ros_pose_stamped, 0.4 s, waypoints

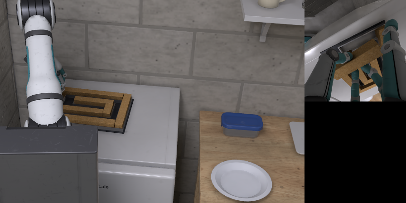R 689 50 951, 10 -19 -98, -1 -98 19, 28, tips 0 -23 146, 95 -31 143, 13 18 145, -13 17 145, -89 -29 145. Base. Camera -1000 -148 2016, 83 -9 -55, -8 -100 5
pose: {position: {x: 0.6888, y: 0.0501, z: 0.9513}, orientation: {x: 0.994, y: -0.001, z: 0.052, w: 0.097}}
gripper: {position: 0.0284}
thumb: {thumb_x: 0.0000, thumb_y: -0.0234, thumb_z: 0.1464}
index: {index_x: 0.0948, index_y: -0.0311, index_z: 0.1433}
middle: {middle_x: 0.0126, middle_y: 0.0176, middle_z: 0.1451}
ring: {ring_x: -0.0126, ring_y: 0.0174, ring_z: 0.1453}
little: {little_x: -0.0891, little_y: -0.0290, little_z: 0.1448}
base: {forward: 0.0000, left: 0.0000, turn_left: 0.000}

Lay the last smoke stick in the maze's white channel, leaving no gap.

pose: {position: {x: 0.7201, y: 0.0483, z: 0.9349}, orientation: {x: 0.980, y: -0.094, z: -0.040, w: 0.172}}
gripper: {position: 0.0134}
thumb: {thumb_x: 0.0000, thumb_y: -0.0059, thumb_z: 0.1372}
index: {index_x: 0.0994, index_y: -0.0327, index_z: 0.1397}
middle: {middle_x: 0.0136, middle_y: 0.0056, middle_z: 0.1410}
ring: {ring_x: -0.0136, ring_y: 0.0044, ring_z: 0.1413}
little: {little_x: -0.0898, little_y: -0.0289, little_z: 0.1447}
base: {forward: -0.0001, left: 0.0000, turn_left: 0.000}
